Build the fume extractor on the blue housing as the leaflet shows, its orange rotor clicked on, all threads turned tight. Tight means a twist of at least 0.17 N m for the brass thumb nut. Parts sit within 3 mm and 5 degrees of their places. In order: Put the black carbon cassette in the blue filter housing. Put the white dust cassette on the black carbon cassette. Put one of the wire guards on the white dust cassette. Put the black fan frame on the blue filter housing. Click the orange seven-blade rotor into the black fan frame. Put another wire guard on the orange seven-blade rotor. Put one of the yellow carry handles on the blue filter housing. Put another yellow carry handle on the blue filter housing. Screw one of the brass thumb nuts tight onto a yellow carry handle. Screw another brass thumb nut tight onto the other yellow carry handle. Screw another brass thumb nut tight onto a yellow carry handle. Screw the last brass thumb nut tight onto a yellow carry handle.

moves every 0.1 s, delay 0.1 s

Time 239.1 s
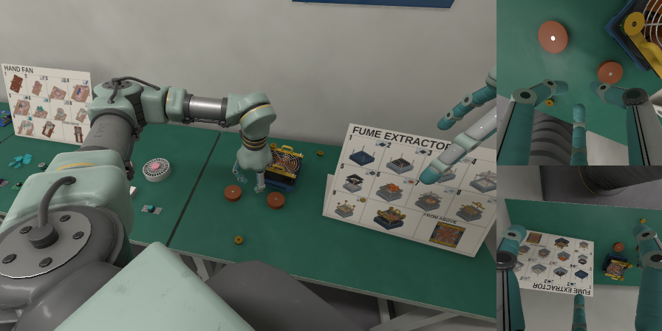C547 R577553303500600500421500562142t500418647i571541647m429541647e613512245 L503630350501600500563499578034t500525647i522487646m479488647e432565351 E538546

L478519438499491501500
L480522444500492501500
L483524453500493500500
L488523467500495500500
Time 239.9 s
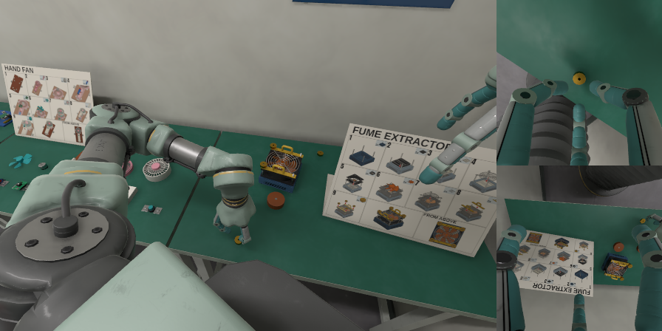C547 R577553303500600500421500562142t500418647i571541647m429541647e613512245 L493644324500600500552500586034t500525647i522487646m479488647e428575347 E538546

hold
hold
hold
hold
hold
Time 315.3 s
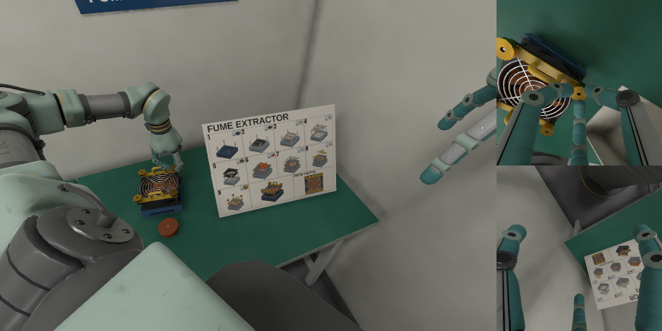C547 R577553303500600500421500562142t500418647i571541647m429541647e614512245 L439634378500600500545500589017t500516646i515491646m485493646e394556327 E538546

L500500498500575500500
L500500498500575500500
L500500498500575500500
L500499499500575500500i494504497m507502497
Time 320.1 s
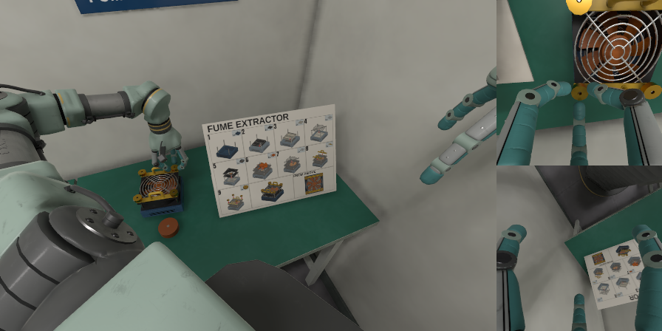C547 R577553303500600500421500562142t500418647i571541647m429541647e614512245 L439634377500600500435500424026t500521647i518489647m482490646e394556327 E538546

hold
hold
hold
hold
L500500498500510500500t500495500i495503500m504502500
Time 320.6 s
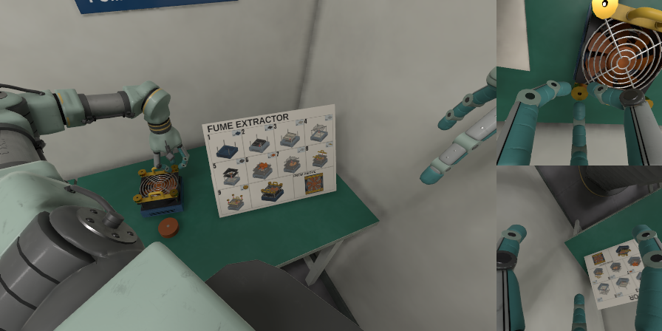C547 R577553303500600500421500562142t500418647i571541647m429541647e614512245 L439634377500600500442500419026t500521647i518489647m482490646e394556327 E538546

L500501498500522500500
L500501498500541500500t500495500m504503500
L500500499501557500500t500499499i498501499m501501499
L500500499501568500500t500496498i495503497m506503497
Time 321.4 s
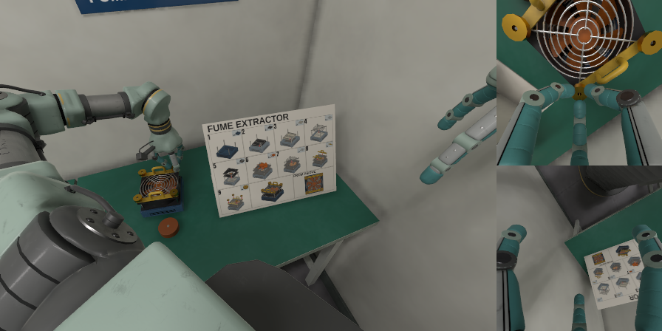C547 R577553303500600500421500562142t500418647i571541647m429541647e614512245 L439634378500600500402500519015t500515646i513492646m486493645e394556327 E538546

L500500498500575500500i494504497m505502498
L500501498500575500500
L500501498500575500500t500496498i493505496m507503497
L500501498500575500500i492505496
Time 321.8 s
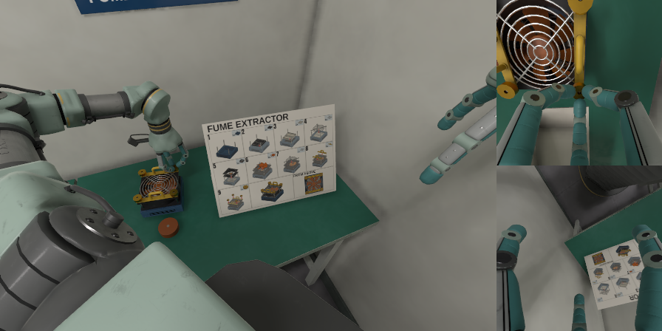C547 R577553303500600500421500562142t500418647i571541647m429541647e613512245 L439634378500600500451500587012t500513645i512492646m487494645e394556327 E538546

L500501498500575500500
L500501499500575500500
L500501499500574500500
L500501499501574500500
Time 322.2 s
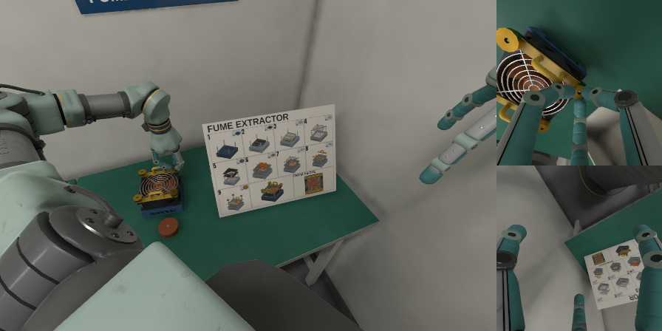C547 R577553303500600500421500562142t500418647i571541647m429541647e614512246 L439634378500600500535500594011t500512644i512492645m487494645e394556327 E538546

L500501499501575500500
L501501499500575500500
L501501499500575500500
L501501499500575500500
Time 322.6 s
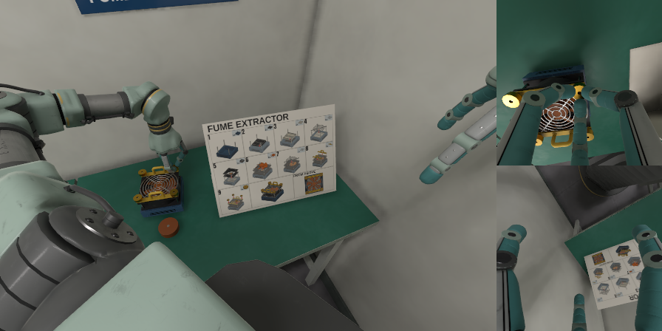C547 R577553303500600500421500562142t500418647i571541647m429541647e614512246 L439634378500600500594500534011t500512644i512492645m487494645e394556327 E538546

L501501499500575499500
L501501498500575500500
L501501498500575500500
L501500498500575500500
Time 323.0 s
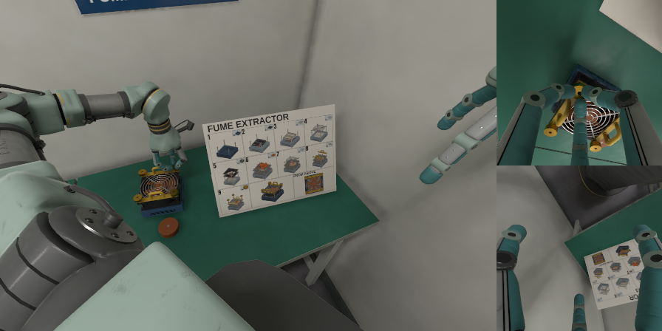C547 R577553303500600500421500562142t500418647i571541647m429541647e614512245 L439634378500600500587500450011t500512644i512492645m487495645e394556327 E538546

L501500498500575500500
L501500498500575500500
L501500498500571500500
L501500498499551500500
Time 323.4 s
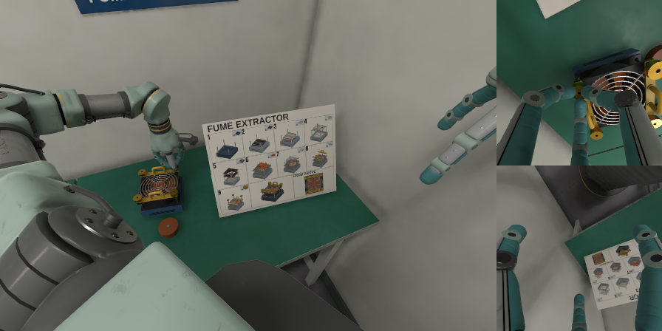C547 R577553303500600500421500562142t500418647i571541647m429541647e614512245 L439634378500600500518500402011t500512644i512492645m487495645e394556327 E538546

hold
hold
L501500497500503499500
hold
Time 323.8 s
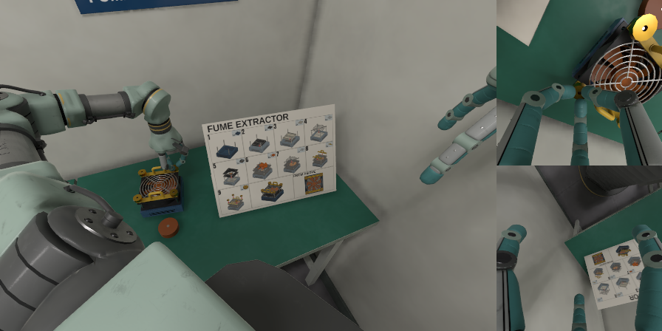C547 R577553303500600500421500562142t500418647i571541647m429541647e614512245 L439634378499600500484500401011t500512645i512492645m487495645e394556327 E538546

hold
hold
hold
hold
L501499497500489500500t500498499i494505496m507502497
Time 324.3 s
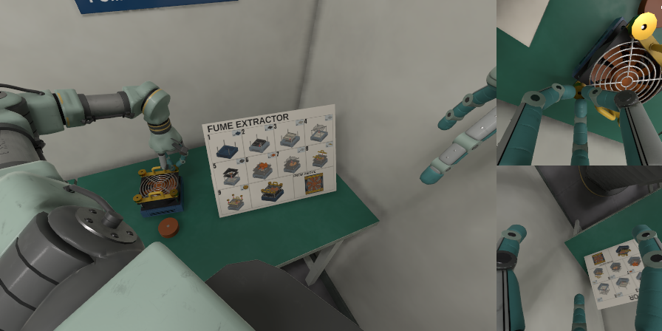C547 R577553303500600500421500562142t500418647i571541647m429541647e614512245 L439634378500600500483500401011t500512644i511492646m487495645e394556327 E538546

L501498497500477500500t500501500i498502498m503499498
L501498498499458500500t500506501i503499500m498497500
L501498498499442500500t500509502i506497501m495496501
L500498498500431500500t500509503i507496502m494497502
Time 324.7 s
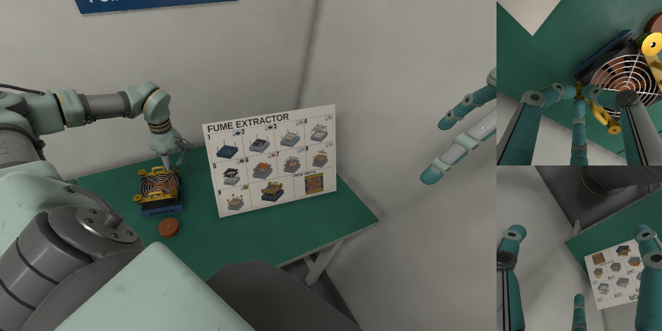C547 R577553303500600500421500562142t500418647i571541647m429541647e614512245 L439634377500600499523499403016t500517645i513492645m486492645e394556327 E538546

L500498498500427500500
L500498498501426500500t500501501i502499501m498499501
L500498498500425500500
L499498498500425500500
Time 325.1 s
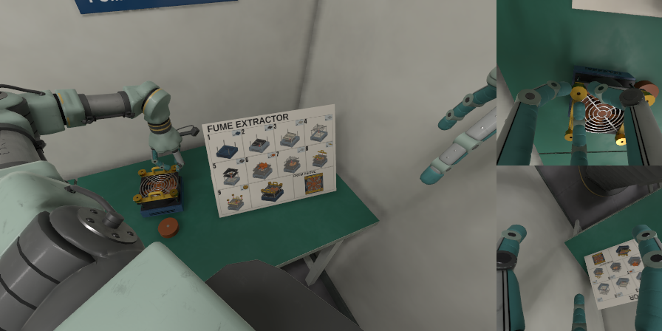C547 R577553303500600500421500562142t500418647i571541647m429541647e614512245 L439634377500600500588500453026t500521647i518489647m482490647e394556327 E538546

L500498499500425500500
L500498499501425500500
L500498499501425500500
L500498498500425500500
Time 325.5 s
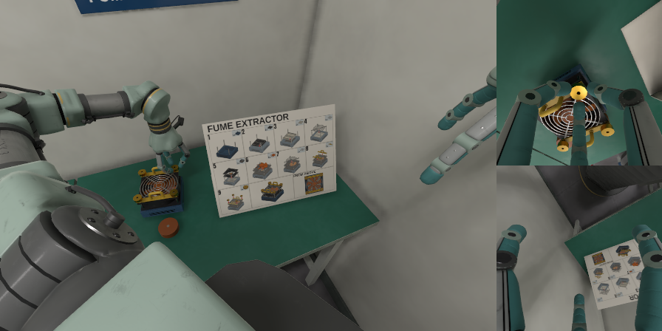C547 R577553303500600500421500562142t500418647i571541647m429541647e614512245 L439634378500600500593500538026t500521647i518490647m482490647e394555327 E538546

L500498498500425500500
L500499498500425500500
L500499498500426500500
L500499498500426500500
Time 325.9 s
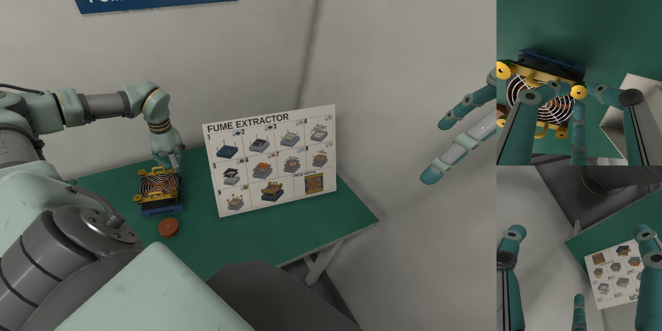C547 R577553303500600500421500562142t500418647i571541647m429541647e614512245 L439634378500600500531500595025t500521647i518490647m482490647e394555327 E538546

L500499498500425500500
L500498498500425500500
L500498498500425500500
L500498498500425500500
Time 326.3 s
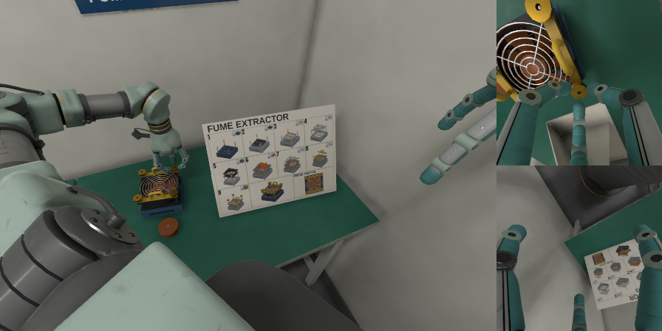C547 R577553303500600500421500562142t500418647i571541647m429541647e614512245 L439634377500600500447500585025t500521647i518490647m482490647e394555327 E538546

L499498499500425500500
L500499499500425500500
L500499499500425500500
L500499498500425500500
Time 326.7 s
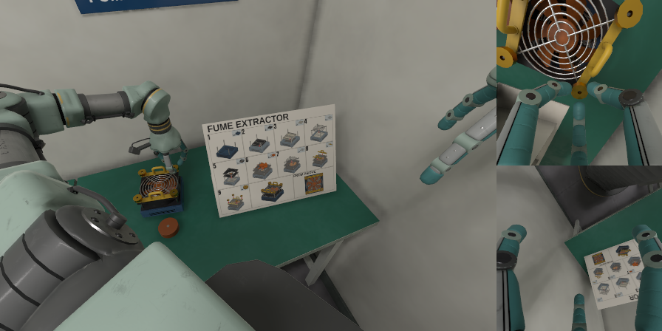C547 R577553303500600500421500562142t500418647i571541647m429541647e614512245 L439634378500600500401500514025t500521647i518490647m482490647e394556327 E538546

L500498498500425500500
L500498498500426500500
L500498498500430500500
L500498498500450500500
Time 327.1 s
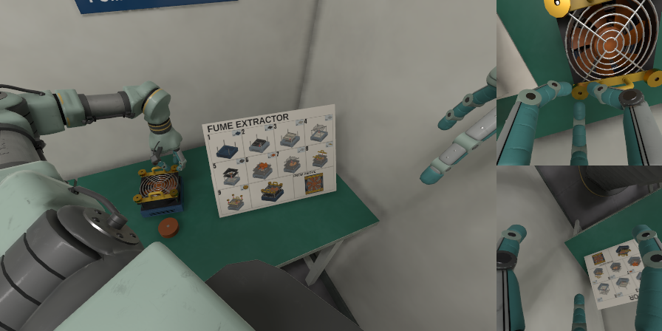C547 R577553303500600500421500562142t500418647i571541647m429541647e614512245 L439634377500600500418500442025t500521647i518490647m482490647e394556327 E538546

L499498498500472500500
hold
hold
hold
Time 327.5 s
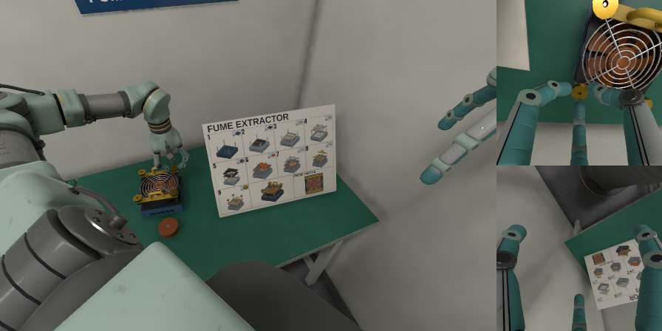C547 R577553303500600500421500562142t500418647i571541647m429541647e614512245 L439634377500600500443500418025t500521647i518490647m482490647e394556327 E538546

hold
L500500499500510500500t500494500i495503500m505503500
L500502499500522500500
L500502498500542500500t500494500
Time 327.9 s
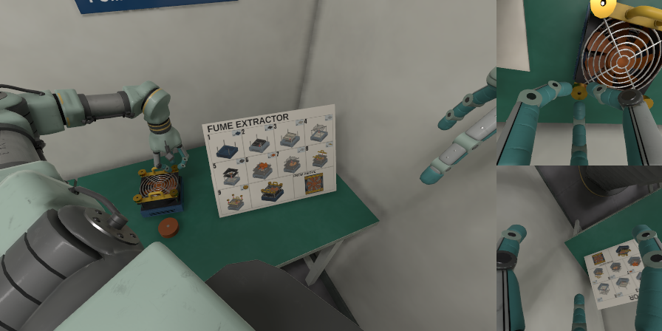C547 R577553303500600500421500562142t500418647i571541647m429541647e614512245 L439634378500600499435500424019t500517647i515491647m485491647e394556327 E538546

L500501498501558500500t500497498i498501498m502501498
L500500498500569500500t500494496i494504496m507503496
L501501499500573500500
L501500499500575500500t500494498m508504497
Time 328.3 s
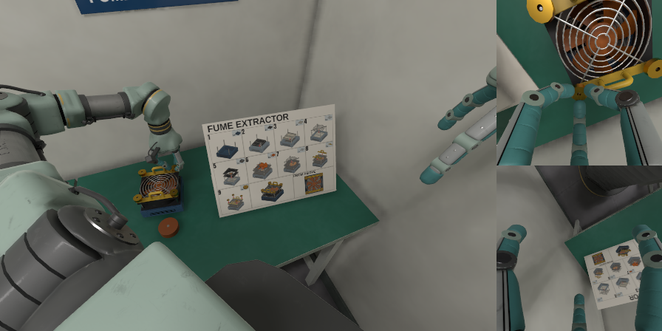C547 R577553303500600500421500562142t500418647i571541647m429541647e614512245 L439634378500600500401500485014t500514645i513492646m486493646e394556327 E538546

L500500498500575500500i494504498
L500501497500575500500t500497499i494504497m506502498
L500501498500575500500t500496499i492505497m507503497
L500501498500576500500t500496498i492505496
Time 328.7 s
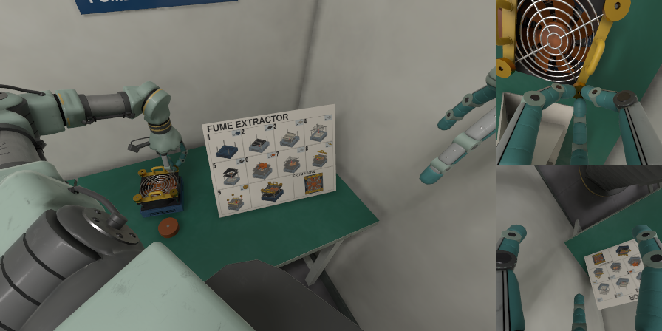C547 R577553303500600500421500562142t500418647i571541647m429541647e613512245 L439634378500600500425500566011t500512645i512492646m488494645e394556327 E538546

L500501498500576500500
L500501498500576500500
L500501499500575500500
L500501499500575500500
